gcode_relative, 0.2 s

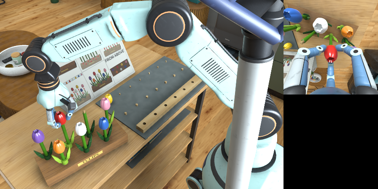R 453 344 205, 1 0 -100, 46 89 0, 28, tips 0 -21 146, 19 11 146, -19 11 146. Base. Camera -118 590 833, 48 -55 -68, -76 -65 0

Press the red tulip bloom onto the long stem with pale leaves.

G91 G1 X-0.3 Y-0.4 Z-4.2 A-0.2 B-0.2 C0.0 S14.4
M100 (thumb) 0.0 -20.8 10.8
M100 (index) 24.4 14.6 17.4
M100 (middle) -24.6 14.9 17.5
